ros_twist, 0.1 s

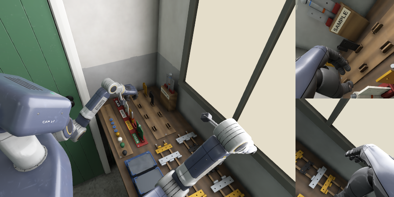R 581 -198 1170, 0 0 -100, 100 0 0, 96, tips 15 -12 123, 21 106 124, 4 106 125, -13 107 122, -28 104 102. L 522 449 992, 14 33 -93, -99 13 -10, 20, tips 15 -29 124, 24 -64 125, 6 -64 125, -10 -40 66, -21 -39 59. Base. Camera 134 -327 1749, 42 63 -66, 83 -55 0

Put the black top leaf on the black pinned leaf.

right_twist: {linear: {x: 0.003, y: 0.001, z: -0.002}, angular: {x: 0.00, y: 0.00, z: 0.00}}
right_gripper: {position: 0.096}
right_thumb: {thumb_x: 0.000, thumb_y: 0.000, thumb_z: 0.000}
right_index: {index_x: 0.000, index_y: 0.000, index_z: 0.000}
right_middle: {middle_x: 0.000, middle_y: 0.000, middle_z: 0.000}
right_ring: {ring_x: 0.000, ring_y: 0.000, ring_z: 0.000}
right_little: {little_x: 0.000, little_y: 0.000, little_z: 0.000}
left_twist: {linear: {x: 0.225, y: -0.009, z: -0.003}, angular: {x: 0.03, y: 0.10, z: -0.03}}
left_gripper: {position: 0.020}
left_thumb: {thumb_x: 0.000, thumb_y: 0.000, thumb_z: 0.000}
left_index: {index_x: 0.000, index_y: 0.000, index_z: 0.000}
left_middle: {middle_x: 0.000, middle_y: 0.000, middle_z: 0.000}
left_ring: {ring_x: 0.000, ring_y: 0.000, ring_z: 0.000}
left_little: {little_x: 0.000, little_y: 0.000, little_z: 0.000}
cmd_vel: {linear: {x: 0.000, y: 0.000}, angular: {z: 0.00}}
